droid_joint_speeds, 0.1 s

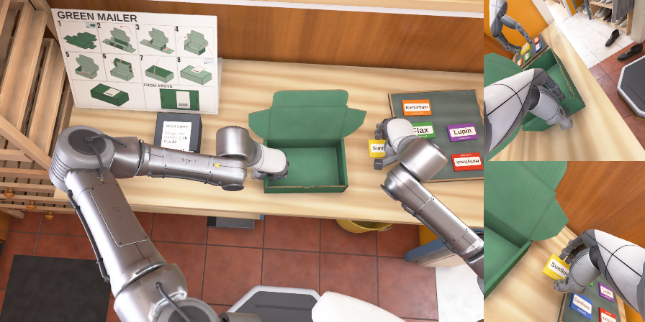R joints 22 35 -38 119 15 -84 47, 592 -189 104, 1 0 -100, 100 10 1, 44, tips 13 16 134, 26 77 136, 7 77 135, -11 74 131. L joints 67 53 -101 116 62 -28 1, 504 106 38, -1 9 -100, -10 99 9, 0, tips 17 -35 122, 20 -55 122, 7 -48 68, -11 -47 61. Torso joints 817. Base. Camera 128 144 1246, 33 3 -94, 7 -100 -1

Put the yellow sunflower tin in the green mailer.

[-0.01, -0.26, -0.37, 0.21, -0.38, -0.33, 0.28, 0.72, 0.000, 0.000, 0.000, 0.000, 0.000, 0.000, 0.000, 0.000, 0.000, 0.000, 0.000, 0.000, -0.01, -0.01, 0.00, -0.02, -0.01, 0.01, -0.01, 1.00, 0.000, 0.000, 0.000, 0.000, 0.000, 0.000, 0.000, 0.000, 0.000, 0.000, 0.000, 0.000, 0.008, 0.000, 0.000, 0.00]
